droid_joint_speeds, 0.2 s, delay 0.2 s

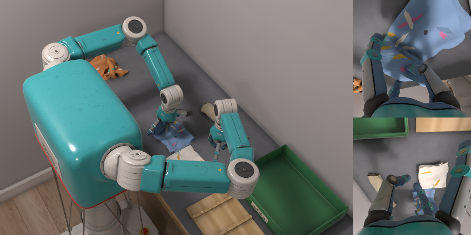R joints 71 53 -68 106 -96 87 116, 444 -200 145, 0 1 -100, -66 76 1, 12, tips 0 -13 123, 96 0 108, 0 13 123, -95 0 109. L joints 91 23 -100 98 -91 75 11, 366 65 61, -3 21 -98, 13 -97 -21, 0, tips 0 -6 119, 76 0 122, 0 -19 121, -84 0 118. Torso joints 434. Base. Camera -270 -937 1484, 37 53 -76, 83 -55 2

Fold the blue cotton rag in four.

[0.00, 0.00, 0.00, 0.00, 0.00, 0.00, 0.00, 0.90, 0.000, 0.000, 0.000, 0.000, 0.000, 0.000, 0.000, 0.000, 0.000, 0.000, 0.000, 0.000, 0.01, -0.51, -0.06, -0.68, 0.19, 0.35, -0.23, 1.00, 0.000, 0.000, 0.000, 0.000, 0.000, 0.000, 0.000, 0.000, 0.000, 0.000, 0.000, 0.000, 0.000, 0.000, 0.000, 0.00]
